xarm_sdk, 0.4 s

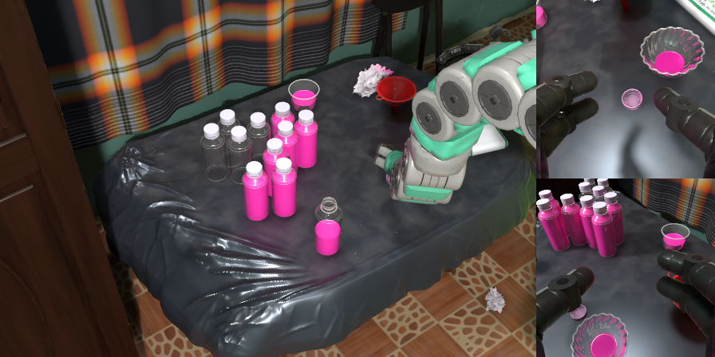R 744 -335 229, 74 58 -34, 61 -79 -1, 48, tips 0 -33 145, 12 32 147, -12 32 146. L 712 -141 138, 51 -64 -58, -84 -51 -18, 42, tips 0 30 146, 12 -29 147, -12 -29 147. Camera 177 814 1240, 47 -48 -74, -74 -67 -3
right.set_servo_cartesian([743.6, -335.1, 228.6, -179.0, -70.0, 36.7])
right.set_gripper_position(324)
right.move_thumb(0.0, -33.3, 145.4)
right.move_index(11.5, 31.8, 146.7)
right.move_middle(-11.5, 31.9, 146.4)
left.set_servo_cartesian([711.9, -140.5, 137.8, -162.2, -52.8, -73.2])
left.set_gripper_position(284)
left.move_thumb(0.0, 30.2, 145.7)
left.move_index(11.5, -29.0, 146.6)
left.move_middle(-11.5, -29.0, 146.6)

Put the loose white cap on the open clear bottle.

right.set_servo_cartesian([743.6, -335.3, 228.6, -178.9, -70.0, 36.7])
right.set_gripper_position(325)
right.move_index(11.5, 32.2, 146.7)
right.move_middle(-11.5, 32.5, 146.3)
left.set_servo_cartesian([733.2, -165.2, 66.3, -161.5, -52.1, -73.3])
left.set_gripper_position(286)
left.move_thumb(0.0, 30.3, 145.8)
left.move_index(11.5, -29.3, 146.7)
left.move_middle(-11.5, -29.3, 146.7)
